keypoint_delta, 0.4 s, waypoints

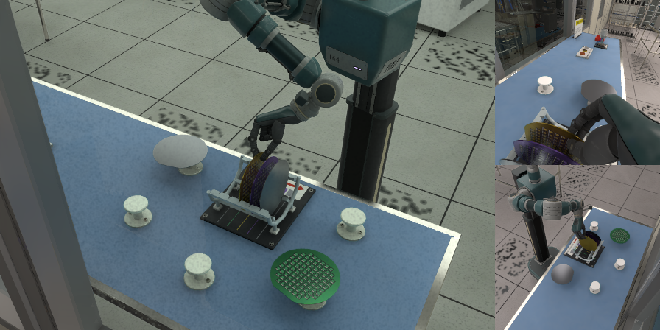R 33 818 1028, -28 87 -41, -86 -3 51, 1, tips 15 38 124, 23 54 125, 6 54 124, -10 43 55, -22 40 53. Base. Camera 981, 0 64 77, 100 0 0

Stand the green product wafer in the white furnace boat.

R487454491548503493524512505t500494500i500508500m500508500r500497507l500500504 B500500500
